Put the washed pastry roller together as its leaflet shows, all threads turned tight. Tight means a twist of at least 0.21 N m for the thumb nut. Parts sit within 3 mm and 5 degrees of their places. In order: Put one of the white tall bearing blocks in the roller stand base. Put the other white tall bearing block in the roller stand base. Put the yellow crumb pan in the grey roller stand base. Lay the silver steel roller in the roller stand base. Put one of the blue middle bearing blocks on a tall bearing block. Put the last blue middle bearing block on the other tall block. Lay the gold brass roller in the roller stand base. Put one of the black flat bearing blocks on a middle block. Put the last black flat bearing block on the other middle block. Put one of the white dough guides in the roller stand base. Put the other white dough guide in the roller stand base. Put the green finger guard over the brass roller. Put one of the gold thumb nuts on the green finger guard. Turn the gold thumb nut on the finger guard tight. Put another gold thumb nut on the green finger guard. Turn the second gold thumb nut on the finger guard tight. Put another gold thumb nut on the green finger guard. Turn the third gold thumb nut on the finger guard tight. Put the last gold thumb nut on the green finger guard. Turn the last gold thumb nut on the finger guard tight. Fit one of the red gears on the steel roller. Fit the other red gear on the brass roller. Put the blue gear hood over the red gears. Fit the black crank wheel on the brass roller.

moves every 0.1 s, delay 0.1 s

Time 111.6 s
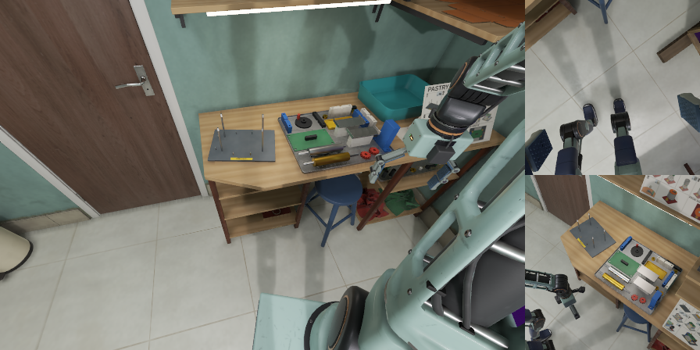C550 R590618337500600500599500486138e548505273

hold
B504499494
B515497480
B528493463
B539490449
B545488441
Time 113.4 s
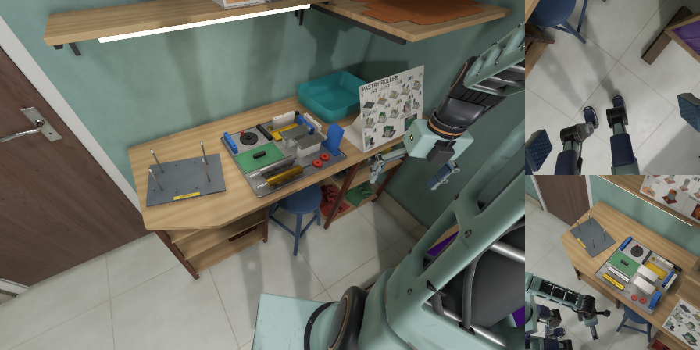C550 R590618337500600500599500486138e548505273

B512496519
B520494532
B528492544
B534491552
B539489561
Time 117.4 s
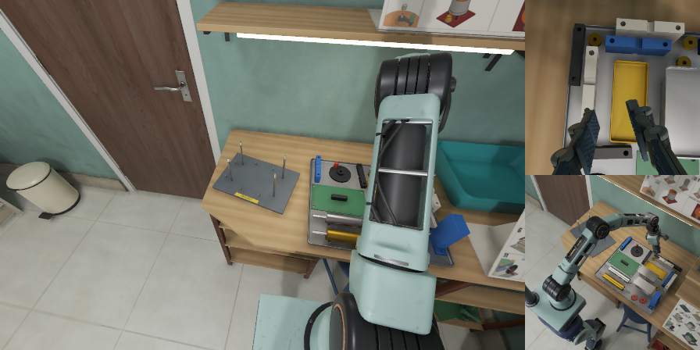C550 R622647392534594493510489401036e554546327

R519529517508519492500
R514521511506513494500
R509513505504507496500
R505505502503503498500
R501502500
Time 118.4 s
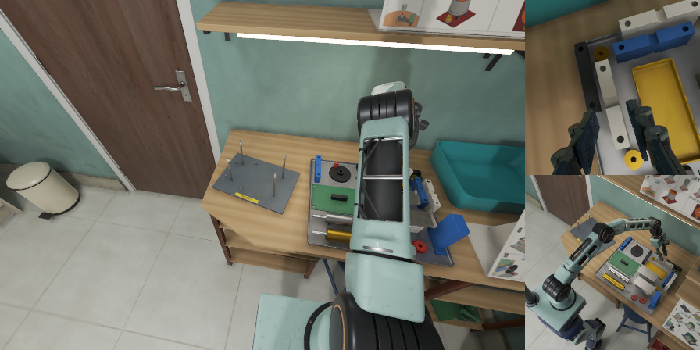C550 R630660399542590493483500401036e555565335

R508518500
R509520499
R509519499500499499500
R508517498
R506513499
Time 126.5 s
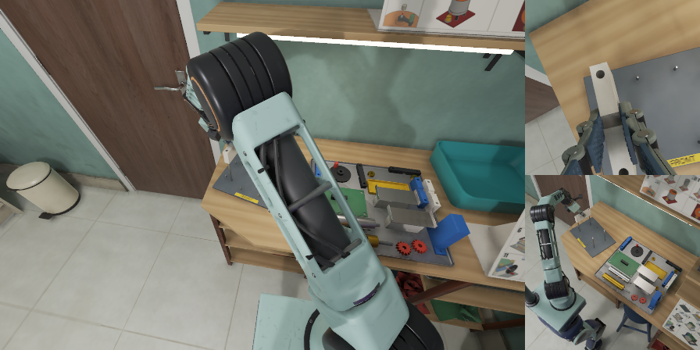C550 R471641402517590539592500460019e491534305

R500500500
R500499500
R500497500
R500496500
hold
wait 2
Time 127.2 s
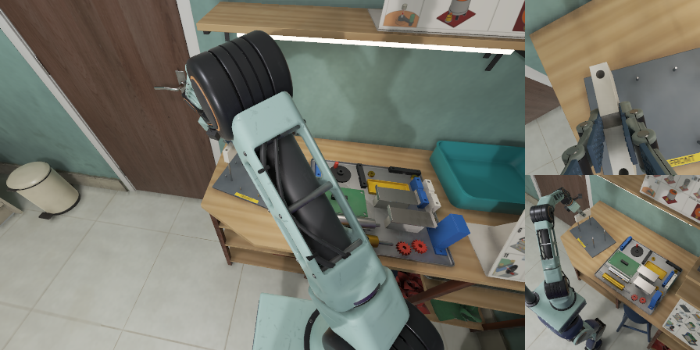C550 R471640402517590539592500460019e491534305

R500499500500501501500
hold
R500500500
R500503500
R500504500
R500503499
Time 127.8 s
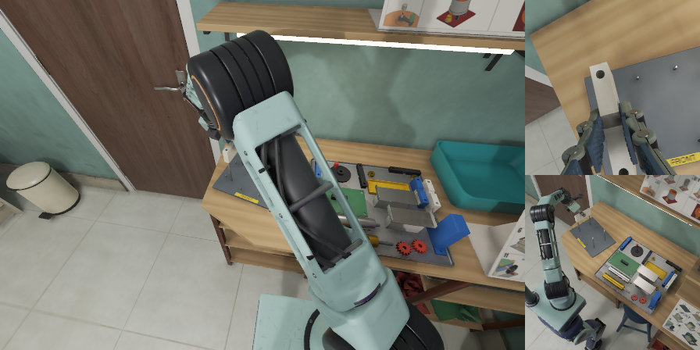C550 R471641402517590539591501459019e492534305

R500501499
hold
R500500500
hold
R500501500
R500505500
R500510500
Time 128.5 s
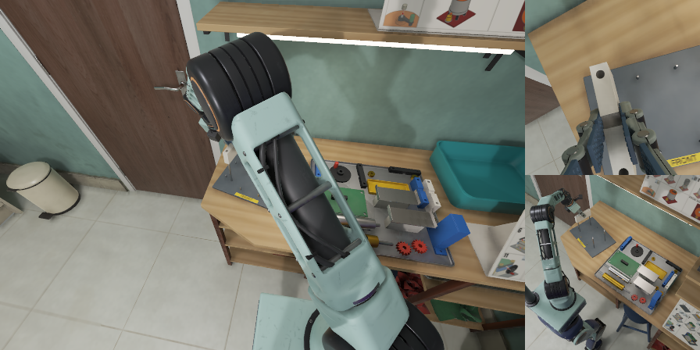C550 R471642402517590539591500459019e491535305

R500519500
R500527500
R500533500
R500534500
R500534500
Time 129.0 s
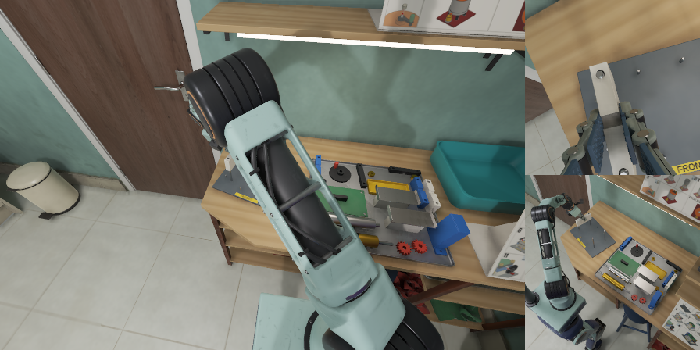C550 R471654402517590539591500459019e488540308

R500532500
R501527500
R501520500
R500511500
R500505500
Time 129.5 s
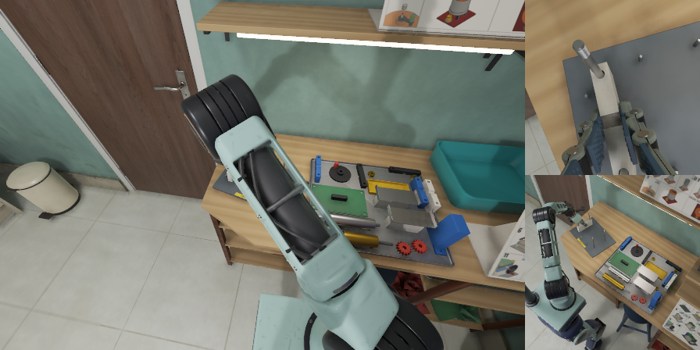C550 R471670402517590539591500459019e484550312

hold
hold
R500501500500500500510
hold
hold
hold
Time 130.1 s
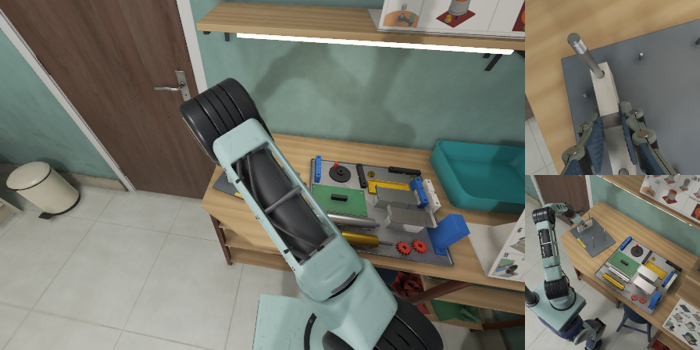C550 R471671402517590540591501459019e483550312

hold
R500500500
R500499500
R500498500
R500493500
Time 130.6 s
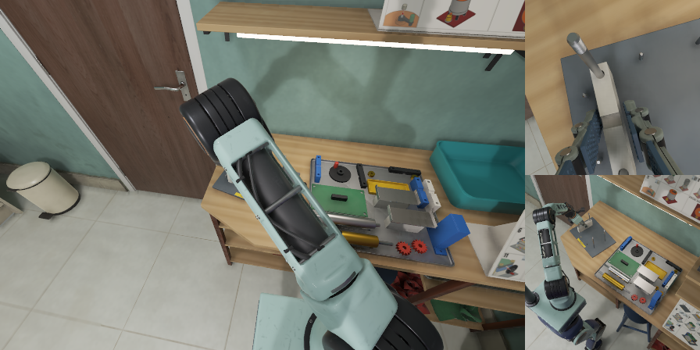C550 R471671402517590540591501459030e483550312

R500487500
R501480500500499500500
R503474500499498499500
R507469499498496498540e516479497
R514467497497494497540
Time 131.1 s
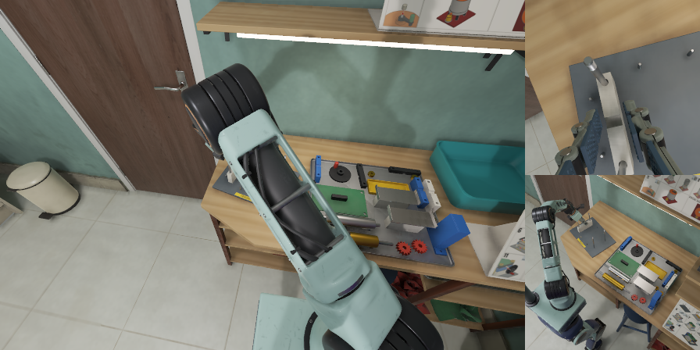C550 R471661402517590539592500462030e486545310

R524468496496492495540
R534471494494490494540
R544476492493488494540
R551479492493487494540
R555483491493487494540
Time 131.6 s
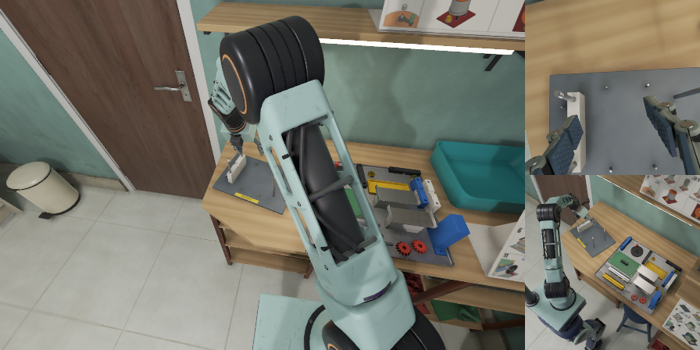C550 R489645399519592534597488480083e500531308

R556487490493487493540
R558490490493487493529
R557493490493487494500
R557495490492487495500
R558496490492487494500
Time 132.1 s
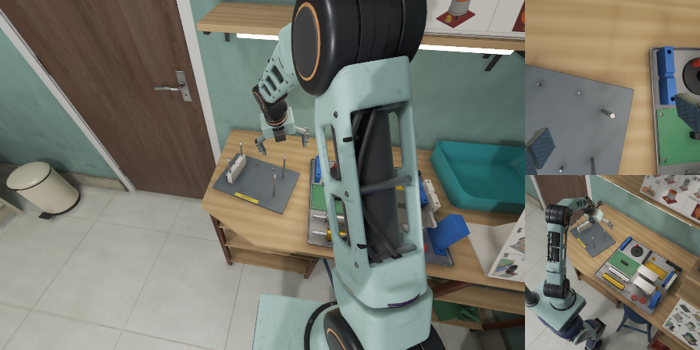C550 R521639393522594528597475507134e518521305

R560497490492487494500
R559498490493487495500
R557500490493487495500
R558500490492486495500
R558501490492486495500
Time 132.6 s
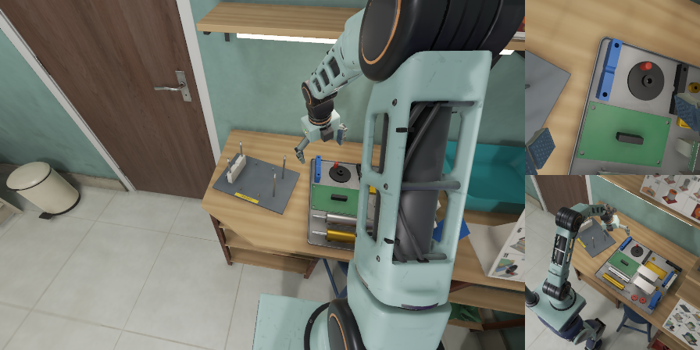C550 R553638388525595520588469536134e534518304

R557502491492487496500
R558503490492487496500
R559504490492486496500
R558505490492486496500
R557505491493487496500
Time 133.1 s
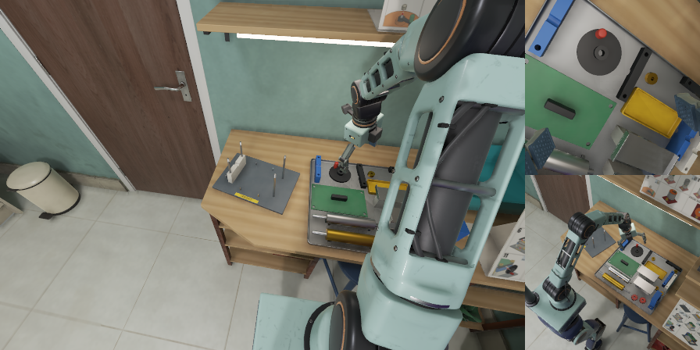C550 R585640382528595512573471562134e549520304

R558506490493487497500
R558507490492486497500
R557508491492486497500
R557510491492486497500
R558511490492487497500
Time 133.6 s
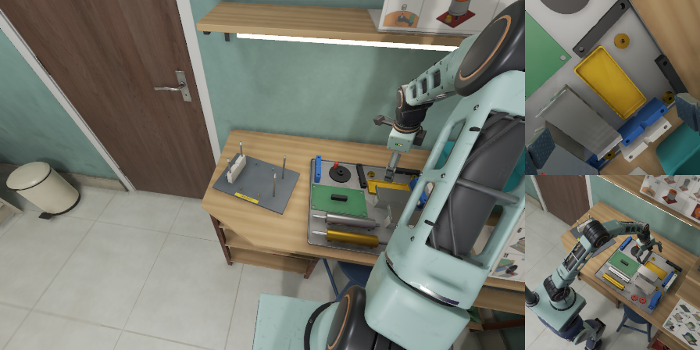C550 R617644377530595505552479583134e566527306

R557513490492487497500
R556515491492486498500
R555519491492486498500
R549522492493488498500
R542524493493488498500
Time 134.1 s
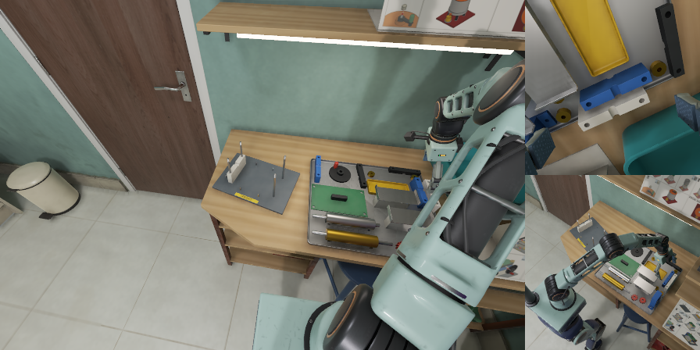C550 R648652371533594497528493596134e583540308

R530521495495491498500
R517516498497494498500
R507509500
R502504500500499499500
hold
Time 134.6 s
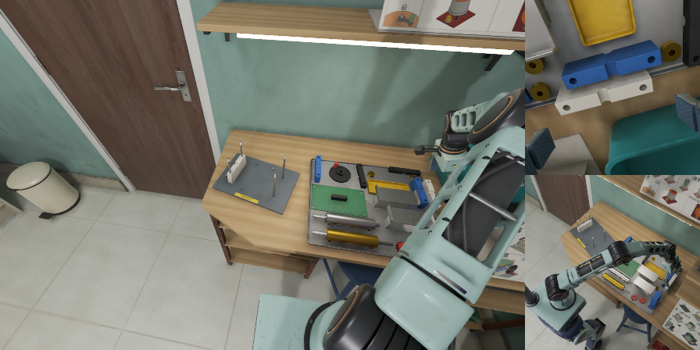C550 R660661369535594494516500599134e591553310

hold
hold
R500503499
R499507498
R499514497499500500500
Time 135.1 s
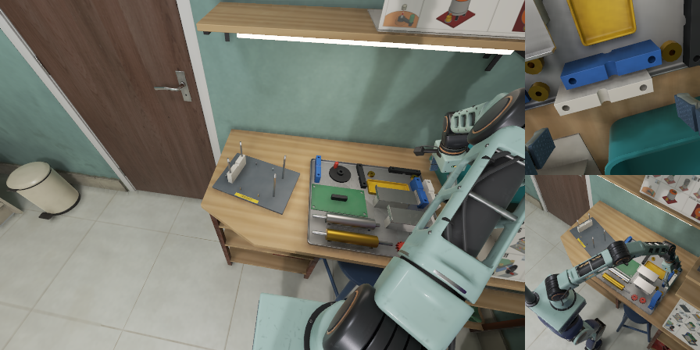C550 R660662369535593495516499599134e591552311

R499519497
R500522498
R500521498
R500518499
R500514500
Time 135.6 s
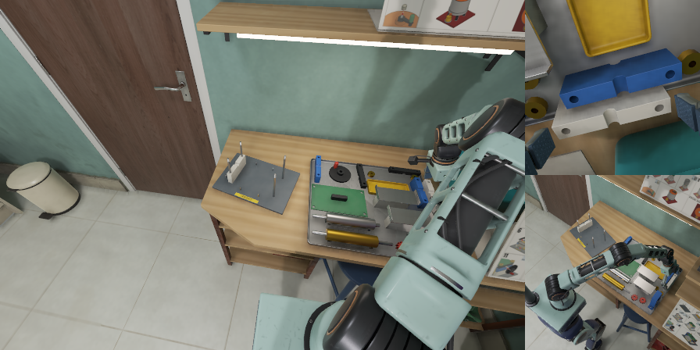C550 R659673368535593494516500599134e592558313

R500509500
R500506500
hold
hold
R500499500500500500479
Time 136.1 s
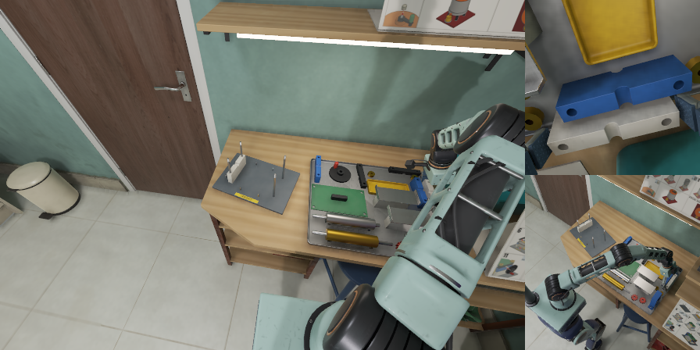C550 R659676368535593494516500599134e592561314

hold
R500500500
hold
hold
hold
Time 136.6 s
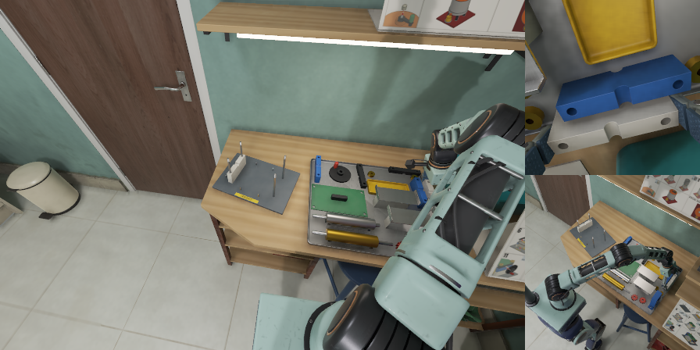C550 R659676368536593494516500599123e592560314

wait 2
R500499500
R500498500
R500494500
R500489500
R500484500
R500481500
R499478500
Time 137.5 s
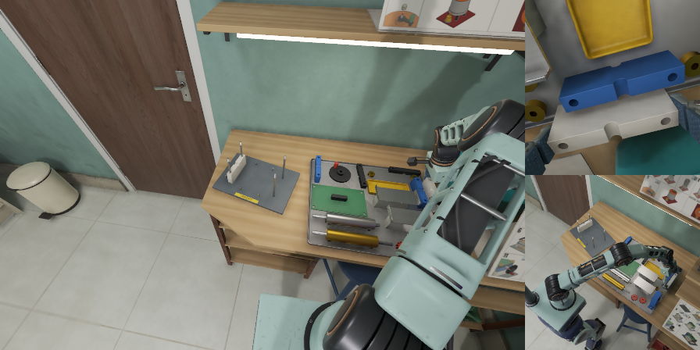C550 R659672368535593494516500599123e592557313

R497477500
R494475501500501500500
R488475500
R480474501500502500500
R471474501
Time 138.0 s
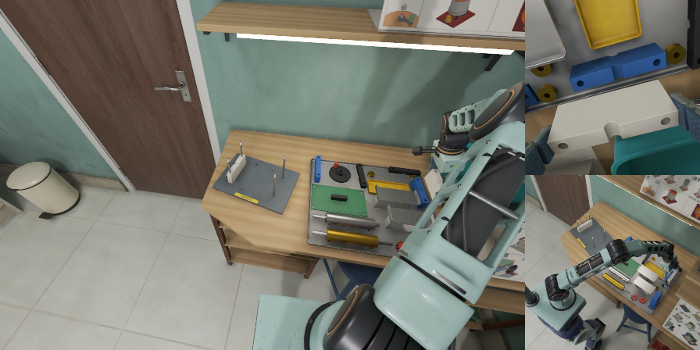C550 R656659368535593494517500599123e589549310

R461476502499502501500
R453477502499503501500
R448478503500503501500e475475495
R444479503500503501500e474476494
R442481502499503501500
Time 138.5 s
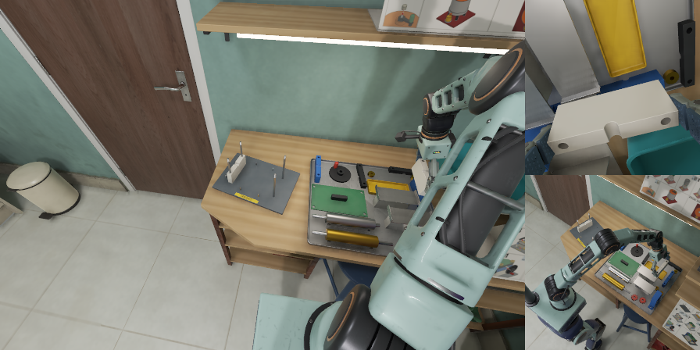C550 R635646369535593493521499598123e576534307

R441484503499503501500
R440486504499504501500
R441487504
R441489504499503501500
R440490504500503500500
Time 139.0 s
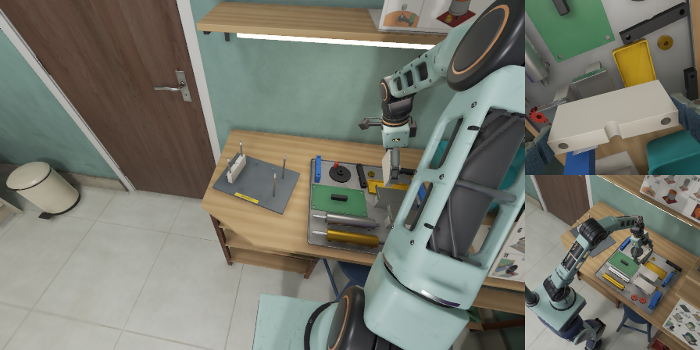C550 R603637371534594491527500596123e561524305

R440491504500503500500
R439492504499503501500
R440493505500503501500
R441495506500503501500
R440497506500503501500
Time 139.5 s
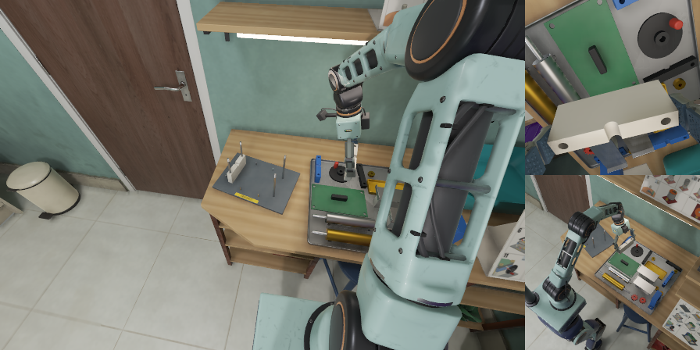C550 R569633373533594489533499595123e547521306

R440499507499503500500
R440501507499503500500
R442503508500503500500
R447506509501502501500
R455508509500502501500
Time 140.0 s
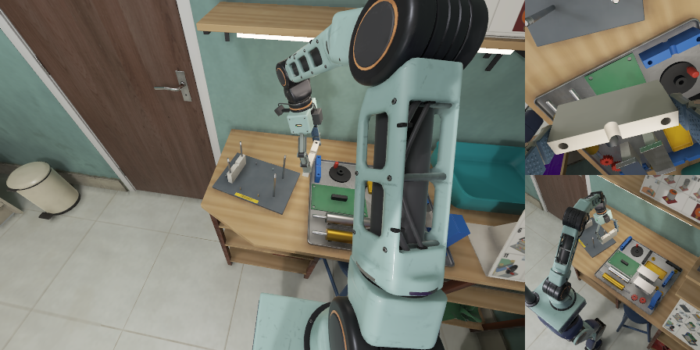C550 R536632377532594487538500592123e534525312

R470507507
R483505505
R493502502
R498501500501501500500
hold
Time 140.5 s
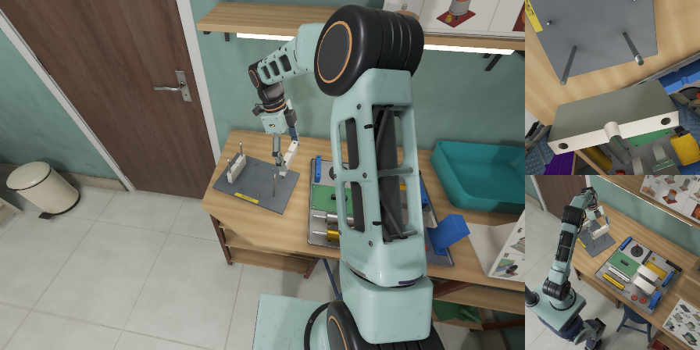C550 R521636380531594486540500592123e528530317

hold
R496500502
R492501504
R487504506499499500500
R485506506
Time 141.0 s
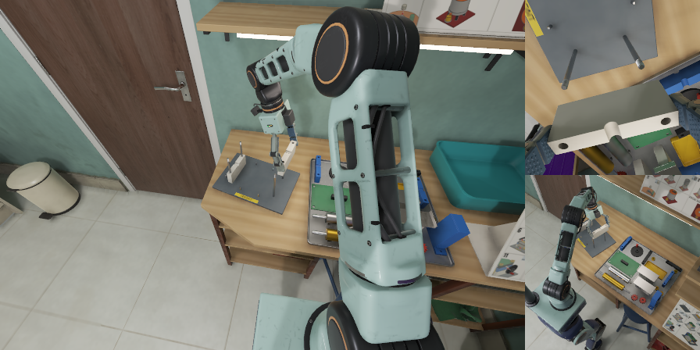C550 R520636381531594486541500591123e527531317

R489506504
R495507502
R499506500
R500506500
R500504500
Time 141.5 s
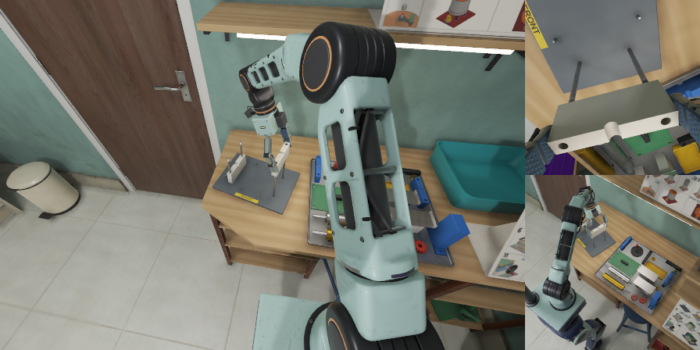C550 R515640383532594486540500592123e524535320

R500502500
hold
hold
R500500500500500499500
R500502500
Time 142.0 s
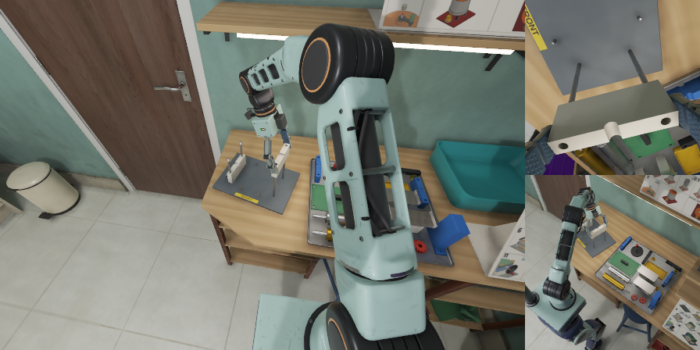C550 R515641383532594486540500592123e524535321

R500504500
R500506499500501500500
R500511499
R500517500
R500524500
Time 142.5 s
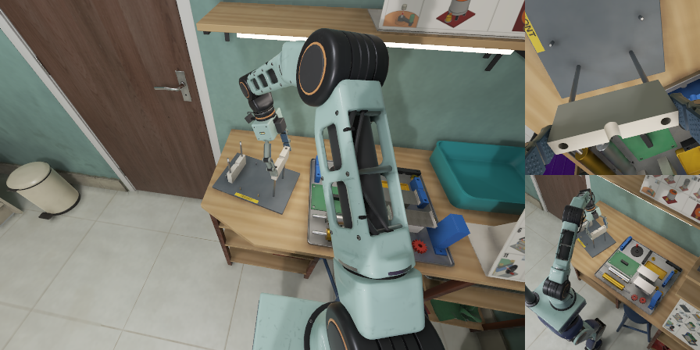C550 R515645383532593485541500591123e523537322

R500529500
R500533500
R500534500e500518511
R500533500
R500532500
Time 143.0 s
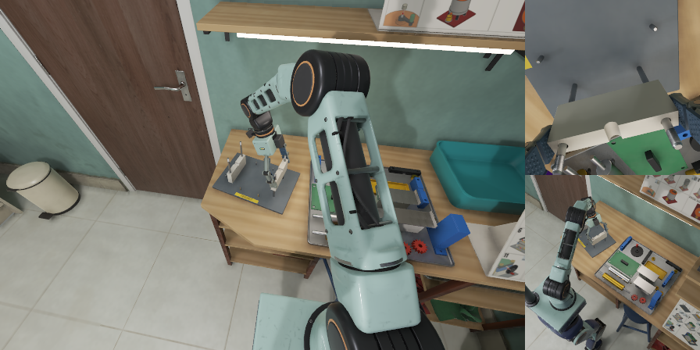C550 R515663383533593485541500591123e522545327

R500526500
R500520500
R500512500
R500506500
hold
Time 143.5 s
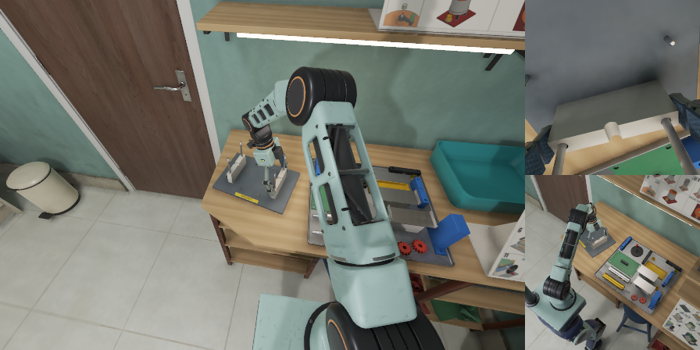C550 R515674383533593486541500591123e521553331

R500501500500500500500
hold
hold
R500500500
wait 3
R500500500500500500510
R500500500500500500509
hold
hold
